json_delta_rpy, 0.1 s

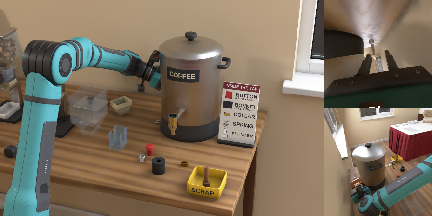R 792 -417 879, 1 -89 -46, 100 1 0, 38. Base. Camera -1035 -530 1731, 89 9 -46, 9 -100 -2

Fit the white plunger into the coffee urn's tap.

{"arm": {"position": {"x": 0.3, "y": -12.6, "z": -1.9}, "rotation": {"roll": -0.6, "pitch": 0.0, "yaw": -1.8}, "grip": 0.46}}
